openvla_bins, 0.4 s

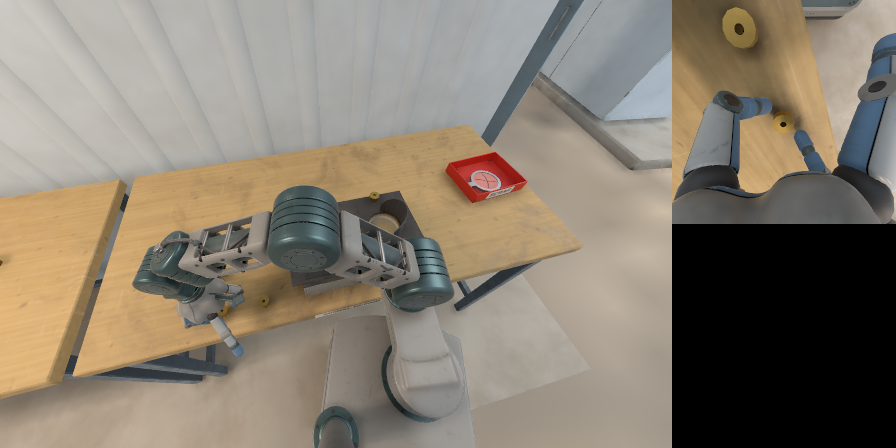R -306 231 642, 0 57 82, -80 50 -34, 50, tips 0 -35 158, 124 0 138, 0 34 158, -124 0 138. Base. Head 7 55. Camera 686, 0 -57 -82

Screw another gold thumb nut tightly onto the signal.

128 128 128 128 128 128 40 128 136 127 128 128 128 128 119 128 128 128 128 128 128 128 128 128
